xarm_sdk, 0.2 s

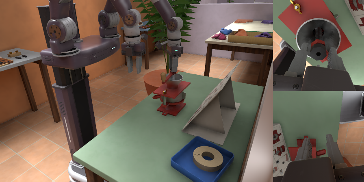R 391 -120 303, 0 1 -100, -100 -4 0, 32. L 500 110 248, 0 0 -100, 57 -82 0, 42. Base. Camera 803 -874 622, -43 79 -44, 89 46 -4
right.set_servo_cartesian([391.3, -119.6, 302.8, -179.7, 0.4, -87.8])
right.set_gripper_position(290)
left.set_servo_cartesian([499.9, 109.5, 247.7, 179.8, 0.0, 34.5])
left.set_gripper_position(383)
base.move(0.0, 0.0, 0.0)

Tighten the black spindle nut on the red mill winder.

right.set_servo_cartesian([391.1, -119.7, 302.9, -179.7, 0.4, -87.8])
left.set_servo_cartesian([499.5, 109.4, 247.8, 179.8, 0.0, 65.0])
base.move(-0.1, 0.0, 0.0)
